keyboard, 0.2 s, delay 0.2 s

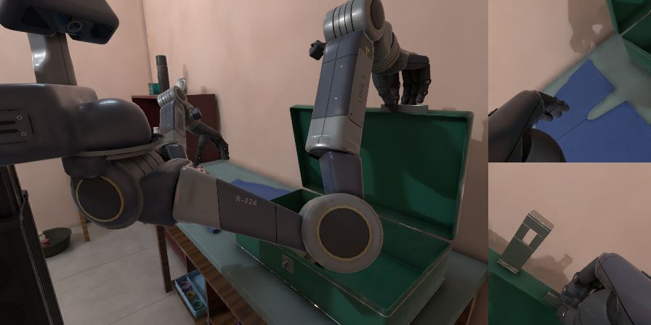R 318 44 551, 38 88 27, 72 -47 51, 0, tips 16 38 124, 22 52 125, 4 53 126, -13 54 122, -28 49 109. L -119 235 860, 0 100 0, -81 0 -59, 96, tips 15 12 123, 21 -106 124, 4 -106 125, -13 -107 122, -28 -104 102. Base. Camera 450, -1 28 96, 100 3 0

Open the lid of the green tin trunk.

R> d23 r1 w17 k2 j3
